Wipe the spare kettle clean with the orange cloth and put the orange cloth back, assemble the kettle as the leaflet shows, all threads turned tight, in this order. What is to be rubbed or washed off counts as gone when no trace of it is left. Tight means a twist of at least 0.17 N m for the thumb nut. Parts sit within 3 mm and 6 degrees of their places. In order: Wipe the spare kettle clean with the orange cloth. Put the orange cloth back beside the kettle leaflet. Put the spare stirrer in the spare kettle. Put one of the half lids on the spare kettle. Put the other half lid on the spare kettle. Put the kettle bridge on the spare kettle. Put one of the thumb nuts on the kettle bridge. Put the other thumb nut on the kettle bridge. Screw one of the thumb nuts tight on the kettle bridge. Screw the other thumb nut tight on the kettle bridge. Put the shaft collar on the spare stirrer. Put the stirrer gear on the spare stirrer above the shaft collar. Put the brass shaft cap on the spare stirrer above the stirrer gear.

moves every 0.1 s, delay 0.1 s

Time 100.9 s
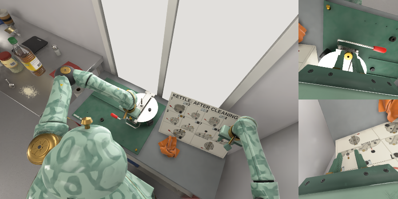C559 R600705307500600501413500550038e596654234 L478716346501600500414500551023e410637361

L510494494
L519495490
L525497486
L525499485
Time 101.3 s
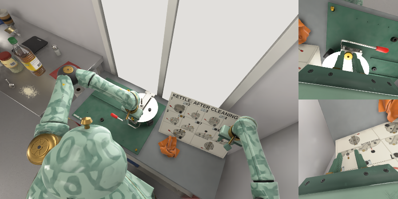C559 R600705307500600501413500550038e595654234 L484714342500600500414500551023e419635361

L522500487
L513505492
L505510496
L501511499
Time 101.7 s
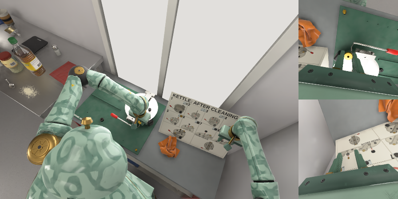C559 R600705307500600501413500550038e595654234 L491716338500600500414500551023e426637360

L499510500
L499507500
L499503500
L498501501
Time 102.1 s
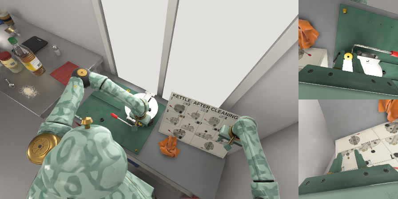C559 R600705307500600501413500550038e595654234 L491719338500600500414500551023e427639360

hold
hold
L499499500
L498499500
